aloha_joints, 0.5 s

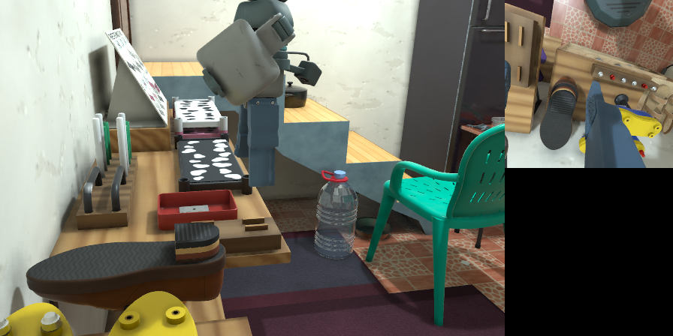R joints 47 39 113 12 31 -37, 383 -338 185, 5 11 -99, 35 93 12, 90. Torso joints 267. Camera 675 106 378, -50 -80 -33, -85 53 1
[0.821, 0.675, 1.978, 0.216, 0.540, -0.650, 1.00, 0.267]

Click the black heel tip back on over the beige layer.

done
